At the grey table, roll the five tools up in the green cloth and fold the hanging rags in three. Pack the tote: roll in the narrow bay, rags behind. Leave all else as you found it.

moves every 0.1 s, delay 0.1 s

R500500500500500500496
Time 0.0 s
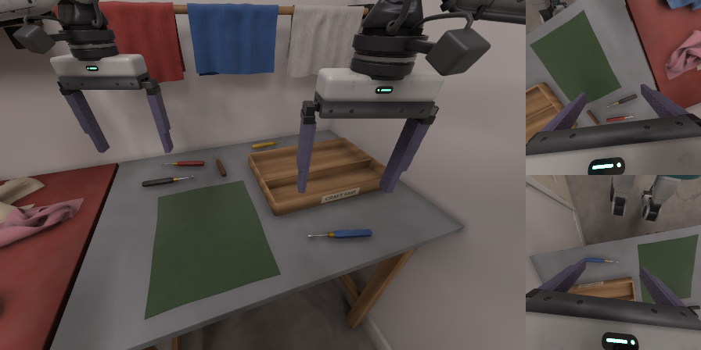C537 R531554319500600500400500500128e595499283 L429554350500600500400500499128e398503284

R501500501500503500500
R503500502500506500488
R505501504500510500500
R507502505500515500490
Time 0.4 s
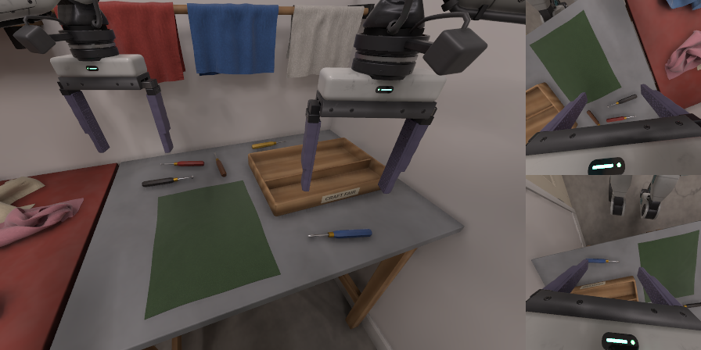C537 R532554319500600500400500506116e596499282 L429554350500600500400500500128e398503284

R508503506500517500500
R508504506500517500492
R508505505500517500500
R508506505500517500493
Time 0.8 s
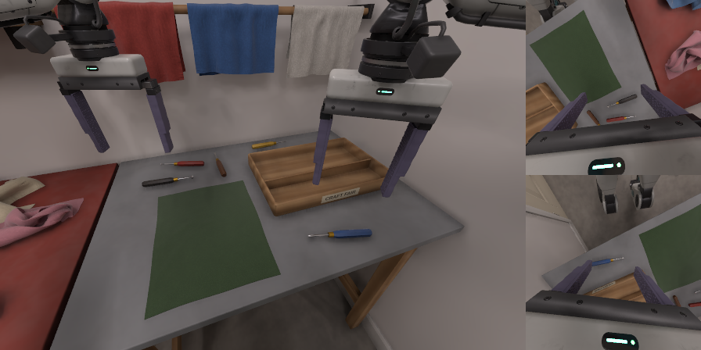C537 R535556322500600500405500531100e597500282 L430554350500600500400500500128e398503284

R508507505500516500500e504499496
R508508505500516500493
R507509505501517500500
R507511504500517500492
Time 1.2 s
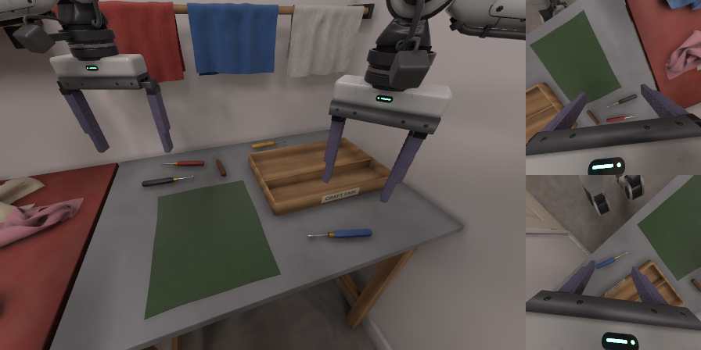C537 R538559324500600500416500554086e599500280 L429554350500600500400500499128e398503284

R507512504500517500500
R507512505500517500493
R507513505500516500500
R507515505500516500493
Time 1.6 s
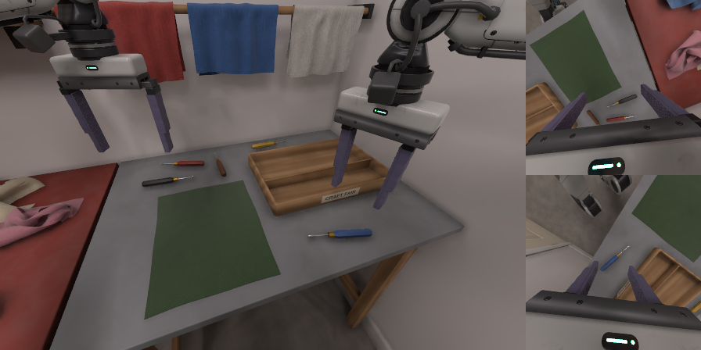C537 R542565326500600500435500576071e601502280 L429554350500600500400500499128e398503284

R506516504500517500500
R506517504500517500493e503501499
R507518504500517500500
R507519504501517500494
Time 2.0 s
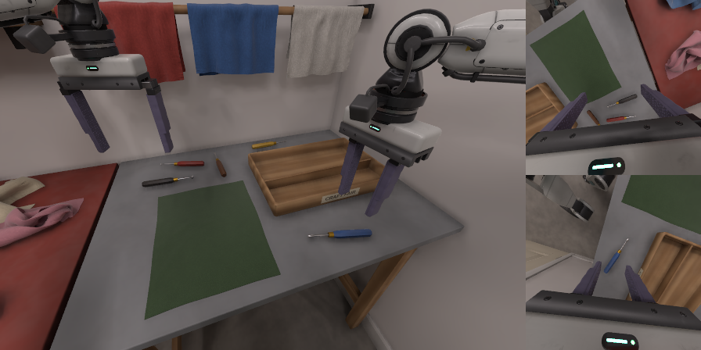C537 R545573328500600500458500591057e602504280 L430554350500600500400500500128e398503284

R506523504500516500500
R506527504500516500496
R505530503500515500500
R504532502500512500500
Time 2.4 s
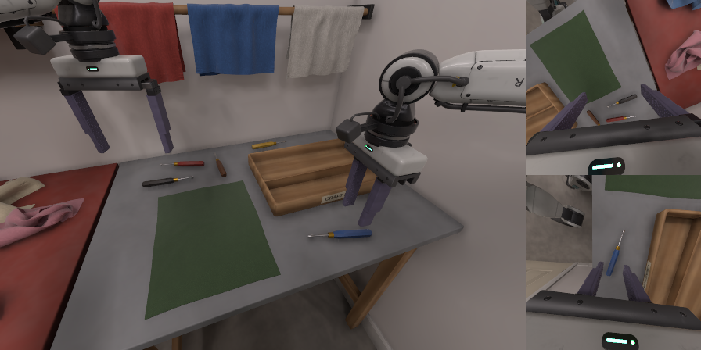C537 R547583329500600500478500598047e604507281 L429554350500600500400500499128e398503284

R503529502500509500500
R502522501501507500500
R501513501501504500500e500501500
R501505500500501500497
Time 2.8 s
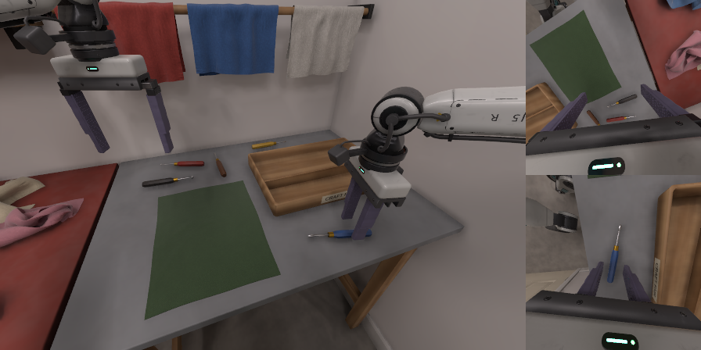C537 R548594330500600500491500600047e604511282 L429554350500600500400500499128e398503284

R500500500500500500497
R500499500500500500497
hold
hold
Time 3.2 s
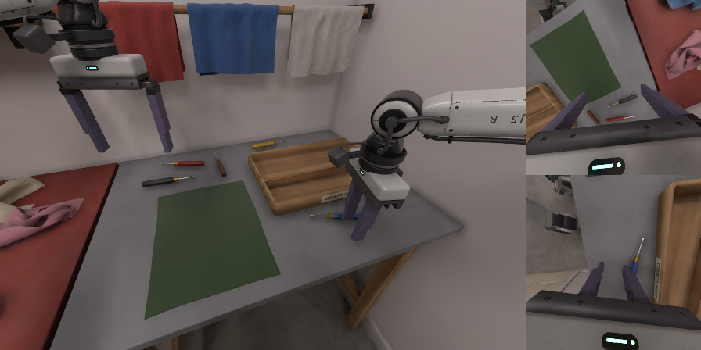C537 R548594330500600500492500600044e604511282 L429554350500600500400500499128e398503284

R501500502
R504497511500503500500
R507495520500505500500
R507497525500504500500
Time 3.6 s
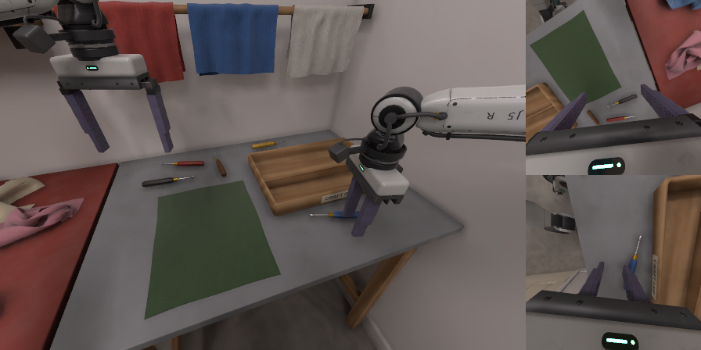C537 R550593334500600500495500600044e604511283 L429554350500600500400500499128e398503284

R506501525
R504509520
R503516514
R502512507
